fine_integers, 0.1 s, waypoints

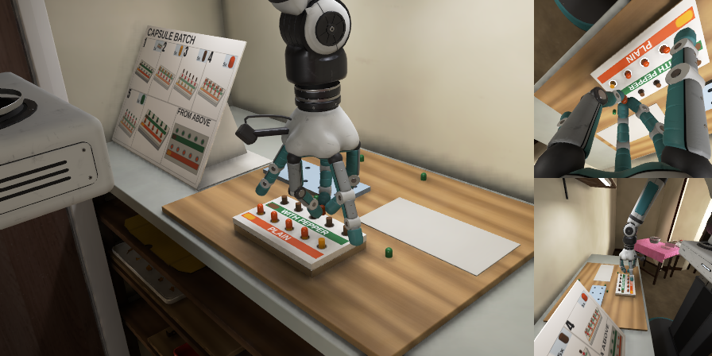R 458 -83 92, 0 0 -100, 100 0 0, 7, tips 0 -11 146, 100 -32 140, 9 10 147, -6 9 146, -94 -30 144. Base. Camera 2 -589 451, 53 74 -41, 79 -61 -8
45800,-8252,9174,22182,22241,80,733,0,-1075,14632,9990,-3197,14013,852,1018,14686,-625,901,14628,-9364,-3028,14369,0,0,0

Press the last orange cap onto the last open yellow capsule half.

44846,-9024,9100,22241,22184,-61,0,0,-306,14199,10045,-3264,13937,151,218,14186,-106,352,14229,-9340,-3015,14384,42,39,-7
